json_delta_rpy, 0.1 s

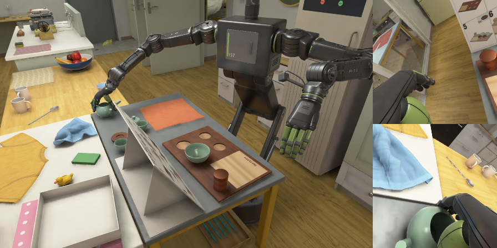R 531 -582 801, 0 0 -100, 63 -78 -1, 96, tips 15 -12 123, 21 105 124, 4 105 125, -12 105 121, -27 97 106. L 498 404 978, 0 0 -100, -100 -1 0, 96, tips 15 12 123, 21 -104 125, 4 -106 126, -12 -107 122, -28 -104 102. Base. Camera 1184 562 1444, -65 -55 -52, -63 78 -3

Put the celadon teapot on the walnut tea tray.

{"right": {"grip": 0.82, "thumb": {"thumb_x": -0.3, "thumb_y": 3.7, "thumb_z": -0.8}, "index": {"index_x": -0.1, "index_y": -1.8, "index_z": -0.9}, "middle": {"middle_x": 0.0, "middle_y": -6.0, "middle_z": -0.7}, "ring": {"ring_x": 0.0, "ring_y": -6.1, "ring_z": 0.3}}}
